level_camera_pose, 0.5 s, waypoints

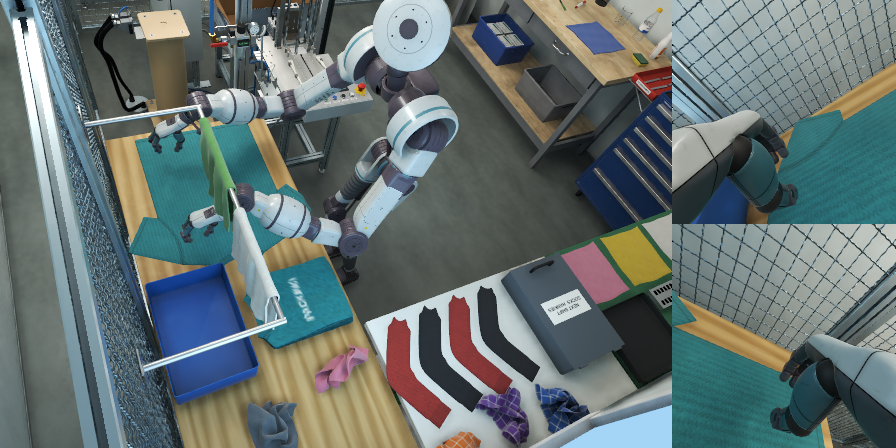R -395 1579 1330, -8 100 -2, -97 -8 -23, 46, tips 22 25 153, 30 92 154, 6 91 154. L -216 1582 940, -19 98 -10, 88 21 41, 46, tips 22 -25 153, 30 -91 154, 6 -91 154. Base. Camera 1669, 16 82 55, 98 -19 0
R401895583492600498403492477046t500500500i500500500m500500500 L446895485481598490588521541046t500500500i500500500m500500500 B500500500

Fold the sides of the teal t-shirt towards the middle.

R374904601496600499403496477046 L406906479494600497592507540046
